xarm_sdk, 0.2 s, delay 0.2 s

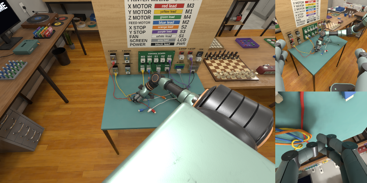R 481 -359 46, 36 58 -73, -60 74 30, 0, tips 0 -1 141, 12 0 144, -12 -1 144. L 430 127 554, 0 -96 -29, -100 0 0, 126, tips 0 75 145, 12 -74 147, -12 -74 147. Base. Camera 108 -52 746, 45 -42 -78, -68 -73 0
right.set_servo_cartesian([480.9, -358.9, 45.6, 157.7, 37.6, -155.4])
right.set_gripper_position(0)
right.move_thumb(0.0, -0.6, 141.2)
right.move_index(11.5, -0.4, 144.3)
right.move_middle(-11.5, -1.3, 143.8)
left.set_servo_cartesian([429.9, 127.0, 554.0, 179.5, -73.1, -89.5])
left.set_gripper_position(850)
left.move_thumb(0.0, 75.1, 145.5)
left.move_index(11.5, -74.1, 146.5)
left.move_middle(-11.5, -74.1, 146.5)
base.move(0.0, 0.0, 0.0)

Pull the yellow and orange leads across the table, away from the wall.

right.set_servo_cartesian([512.3, -359.0, 40.8, 157.5, 37.6, -152.5])
right.move_thumb(0.0, -7.9, 142.2)
right.move_index(11.5, 6.1, 146.7)
right.move_middle(-11.5, 7.2, 147.3)
left.set_servo_cartesian([430.5, 127.0, 553.8, 179.2, -73.2, -89.3])
base.move(0.0, -0.1, 0.0)
